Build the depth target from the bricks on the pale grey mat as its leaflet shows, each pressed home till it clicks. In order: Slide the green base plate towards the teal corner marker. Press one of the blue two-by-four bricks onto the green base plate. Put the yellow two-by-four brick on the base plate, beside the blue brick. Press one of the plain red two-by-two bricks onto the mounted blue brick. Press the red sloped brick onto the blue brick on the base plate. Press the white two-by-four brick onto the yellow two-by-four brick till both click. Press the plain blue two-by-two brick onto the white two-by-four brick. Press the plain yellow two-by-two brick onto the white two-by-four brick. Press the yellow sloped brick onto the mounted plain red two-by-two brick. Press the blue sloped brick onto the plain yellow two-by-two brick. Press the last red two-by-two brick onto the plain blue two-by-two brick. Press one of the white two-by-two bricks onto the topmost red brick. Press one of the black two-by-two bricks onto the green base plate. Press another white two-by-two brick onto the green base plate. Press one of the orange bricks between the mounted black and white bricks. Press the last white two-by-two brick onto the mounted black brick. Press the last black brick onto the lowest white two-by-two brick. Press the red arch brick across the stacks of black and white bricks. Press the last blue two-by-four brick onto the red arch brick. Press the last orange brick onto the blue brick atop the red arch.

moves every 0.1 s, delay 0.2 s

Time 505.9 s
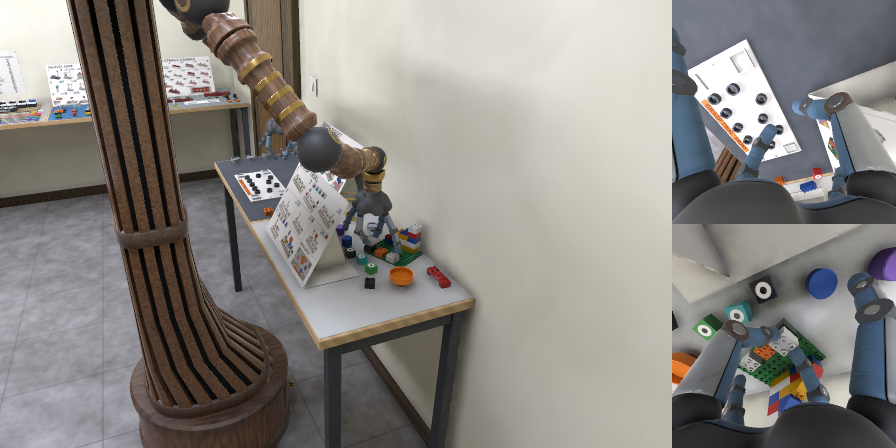C527 R531702625500600500569500573024t500478677i615500677m500522678r385500677e490594536 L439686794500600500571500571040t500530679i646500657m500470678r354500657e359548789

R499506499
R500509499
R500511498
R499510498
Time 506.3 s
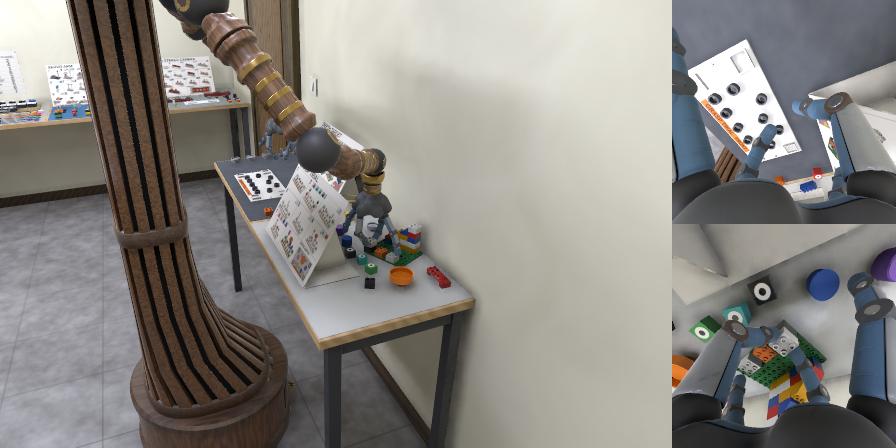C527 R530704625500600500568500573024t500478677i615500677m500522677r385500677e489595537 L439685794500600500571500571040t500530679i646500657m500470678r354500657e359548789

hold
hold
R500506499
R499503499t500522487m500467479
